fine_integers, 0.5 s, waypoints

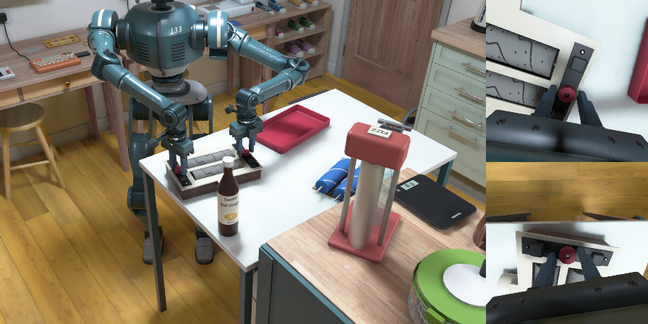R 510 90 72, 0 0 -100, -66 -75 0, 39. L 401 316 73, -1 0 -100, -53 85 0, 39. Base. Camera 1941 279 1099, -82 2 -57, 1 100 2
51026,8978,7234,-29352,11105,2,3928,40093,31603,7279,8572,-30152,40,3865,0,0,0

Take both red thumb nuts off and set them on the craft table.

51006,8906,7296,-23532,20734,-17,213,40091,31599,7285,-2628,-31251,163,142,2,19,-4
